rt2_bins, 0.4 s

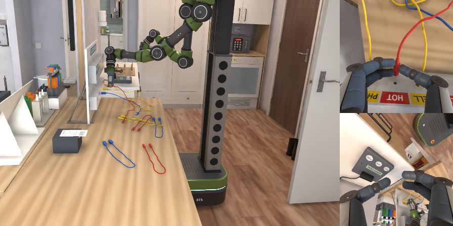R 423 -369 1033, 21 26 -94, -76 65 0, 21, tips 0 -20 130, 12 19 131, -12 19 131. L 653 69 909, 1 1 -100, 0 100 1, 6, tips 0 12 129, 12 -11 129, -12 -11 130. Base. Camera 542 2192 1429, -14 -94 -31, -99 13 5

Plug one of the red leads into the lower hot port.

0 128 128 128 128 128 128 212 128 128 128 128 128 128 128 128 128 132 129 129 127 126 130 255 128 126 126 128 129 127 128 129 127 128 128 128
